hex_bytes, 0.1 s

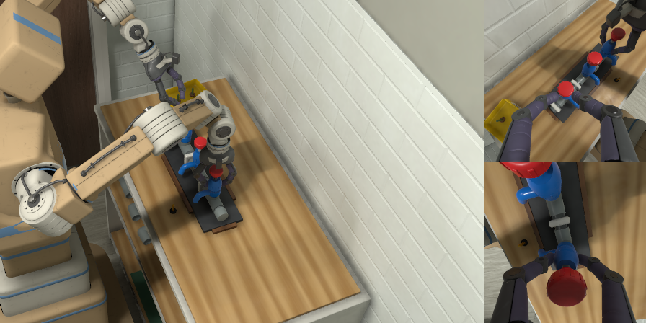R 58 1396 1175, 0 100 1, 99 0 15, 31, tips 0 -23 145, 0 24 146. L -56 1288 1385, 54 82 -21, -35 -1 -94, 20, tips 0 18 146, 0 -18 146. Base. Camera 1512, 7 74 67, 100 -10 0

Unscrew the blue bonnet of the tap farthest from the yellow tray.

800800800800800800EE480070084D80097389A800800800800800800D7F800800800800800800800800800
